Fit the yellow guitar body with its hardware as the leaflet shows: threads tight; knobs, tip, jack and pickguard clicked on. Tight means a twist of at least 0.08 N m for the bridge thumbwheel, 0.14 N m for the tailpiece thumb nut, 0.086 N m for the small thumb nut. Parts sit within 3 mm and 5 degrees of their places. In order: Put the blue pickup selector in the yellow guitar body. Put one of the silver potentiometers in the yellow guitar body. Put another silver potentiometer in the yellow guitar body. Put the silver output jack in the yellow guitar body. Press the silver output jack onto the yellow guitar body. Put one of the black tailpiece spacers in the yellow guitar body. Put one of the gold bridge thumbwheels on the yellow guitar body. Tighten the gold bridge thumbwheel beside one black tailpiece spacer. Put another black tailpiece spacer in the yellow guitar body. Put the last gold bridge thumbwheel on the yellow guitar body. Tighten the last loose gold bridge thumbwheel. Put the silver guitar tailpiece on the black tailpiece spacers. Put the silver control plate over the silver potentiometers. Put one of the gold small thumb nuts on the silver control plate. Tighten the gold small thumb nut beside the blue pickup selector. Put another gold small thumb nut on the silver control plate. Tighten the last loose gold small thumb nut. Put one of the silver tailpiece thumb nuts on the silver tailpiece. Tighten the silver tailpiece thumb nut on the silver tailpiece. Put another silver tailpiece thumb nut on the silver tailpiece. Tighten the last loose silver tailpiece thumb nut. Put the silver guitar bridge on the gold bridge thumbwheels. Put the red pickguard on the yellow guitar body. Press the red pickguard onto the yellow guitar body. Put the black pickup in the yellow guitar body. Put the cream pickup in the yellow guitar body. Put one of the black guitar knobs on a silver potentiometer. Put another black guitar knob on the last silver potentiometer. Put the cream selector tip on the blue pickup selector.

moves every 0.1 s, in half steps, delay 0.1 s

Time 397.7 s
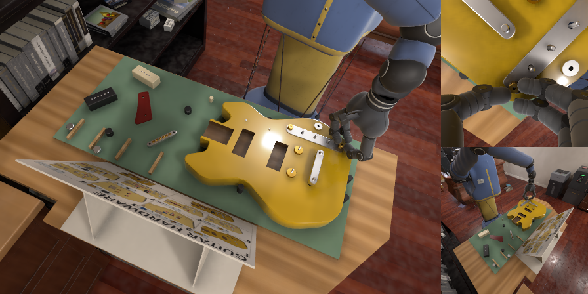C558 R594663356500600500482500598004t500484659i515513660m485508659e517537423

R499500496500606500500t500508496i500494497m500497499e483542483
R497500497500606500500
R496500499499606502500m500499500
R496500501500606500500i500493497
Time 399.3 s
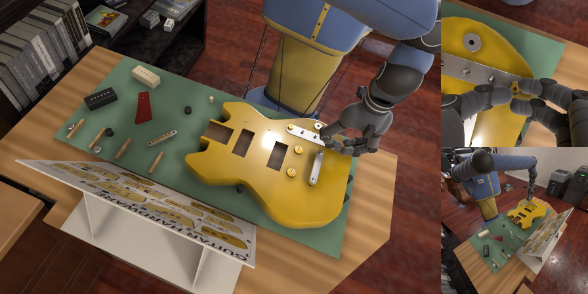C558 R592663353500600500599500484001t500486659i515514660m485505657e506558417

hold
R501498503500500500500
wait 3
R503498503500496500500t500505497i500494497e504492501
R505500504499488502500t500502499i500498499e513474505
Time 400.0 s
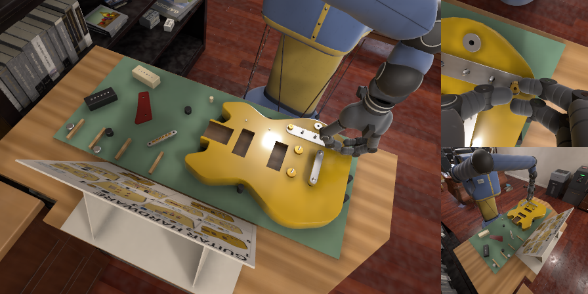C558 R592663353500600500599500484001t500486659i515514660m485505657e506559417

R507500505499464502500t500499500i500501500m500501500e520460509
R509498503500438500500t500497500i500502500m500502500e519460511
R509498503500422500500t500497500i500504500m500504500e514468509
R508498503500410500500t500496500i500505500m500505500e514470509
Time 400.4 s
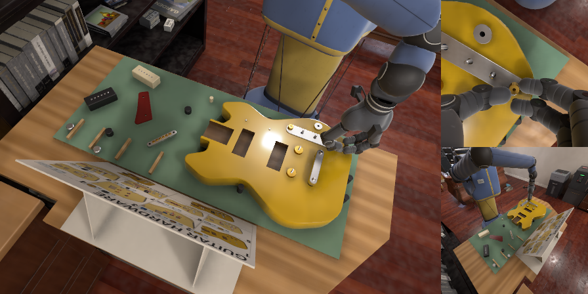C558 R592663354499600500600500508004t500484659i515515660m485506657e510551419

R507496505500400500500i500502500m500509502e516468510
R505498504500402500500m500508502e515468512
R506496506500408500500t500500499i500499500m500506502
R504498508500410500500t500501500e506484506
